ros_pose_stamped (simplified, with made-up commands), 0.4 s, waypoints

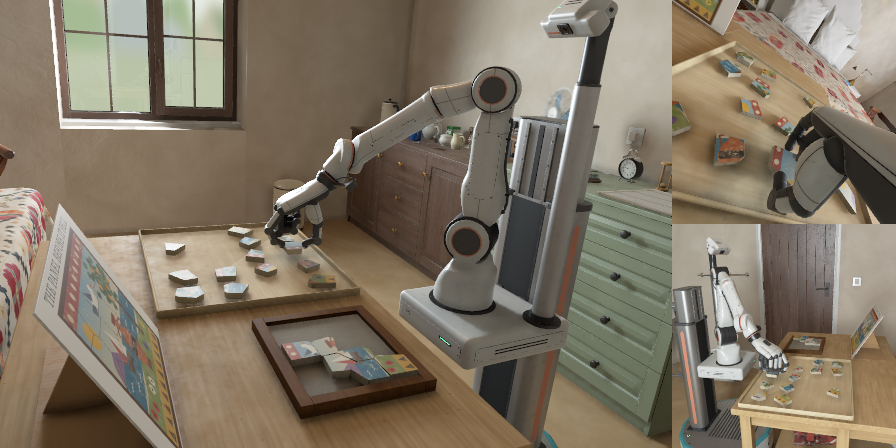R 423 -286 30, 3 -2 -100, 97 -22 3, 25, tips 24 34 155, 24 100 157, 9 62 97, -14 57 87, -30 57 79. Base. Camera 931 988 529, -42 -86 -30, -90 43 7
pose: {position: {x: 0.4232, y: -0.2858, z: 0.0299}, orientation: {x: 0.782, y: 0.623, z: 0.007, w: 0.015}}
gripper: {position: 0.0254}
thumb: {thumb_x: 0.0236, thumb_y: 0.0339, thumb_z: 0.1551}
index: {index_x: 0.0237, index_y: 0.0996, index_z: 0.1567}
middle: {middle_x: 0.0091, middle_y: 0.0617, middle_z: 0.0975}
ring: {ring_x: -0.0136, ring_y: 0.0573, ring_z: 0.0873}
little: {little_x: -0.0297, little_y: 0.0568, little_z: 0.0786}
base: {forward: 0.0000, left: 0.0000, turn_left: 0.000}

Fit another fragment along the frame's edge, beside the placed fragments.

pose: {position: {x: 0.4235, y: -0.2858, z: 0.0440}, orientation: {x: 0.781, y: 0.624, z: 0.006, w: 0.015}}
gripper: {position: 0.0109}
thumb: {thumb_x: 0.0243, thumb_y: 0.0466, thumb_z: 0.1510}
index: {index_x: 0.0245, index_y: 0.0894, index_z: 0.1529}
middle: {middle_x: 0.0091, middle_y: 0.0617, middle_z: 0.0911}
ring: {ring_x: -0.0147, ring_y: 0.0588, ring_z: 0.0810}
little: {little_x: -0.0296, little_y: 0.0578, little_z: 0.0745}
base: {forward: -0.0001, left: -0.0002, turn_left: 0.000}
